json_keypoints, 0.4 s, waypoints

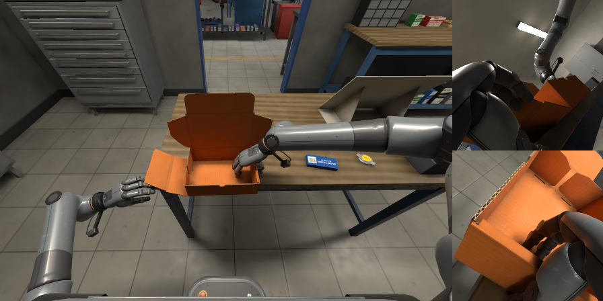R 508 -88 821, 1 -8 -100, 0 100 -8, 57, tips 17 11 123, 27 89 124, 6 81 124, -15 76 121. L 414 281 825, 35 -81 -47, -3 49 -87, 58, tips 17 -9 124, 27 -84 125, 6 -83 124, -16 -84 121. Base. Head 0 49. Camera 125 2 1391, 66 0 -75, 0 -100 0
{"right": {"points": [506.3, -78.9, 941.0, 507.6, -126.8, 824.4, 507.5, -49.6, 818.4], "thumb": [17.3, 11.2, 123.5], "index": [27.4, 89.0, 124.1], "middle": [5.6, 81.1, 124.1], "ring": [-15.2, 76.4, 121.3]}, "left": {"points": [372.6, 378.4, 880.9, 413.1, 300.0, 790.8, 415.7, 261.9, 858.7], "thumb": [17.2, -9.3, 123.5], "index": [26.9, -83.9, 124.6], "middle": [5.6, -83.5, 124.4], "ring": [-15.9, -84.3, 121.0]}, "base": [0.0, 0.0, 0.000], "head": [0.001, 0.850]}

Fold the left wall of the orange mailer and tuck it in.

{"right": {"points": [506.0, -80.5, 926.4, 507.2, -131.5, 811.7, 507.1, -58.5, 802.8], "thumb": [17.2, 11.3, 123.5], "index": [26.5, 81.1, 124.8], "middle": [5.6, 81.3, 124.2], "ring": [-15.6, 76.2, 121.3]}, "left": {"points": [406.8, 362.4, 923.9, 436.8, 294.7, 821.7, 427.2, 245.3, 881.5], "thumb": [17.2, -9.2, 123.5], "index": [26.8, -84.3, 124.6], "middle": [5.6, -83.7, 124.6], "ring": [-16.1, -85.3, 121.1]}}
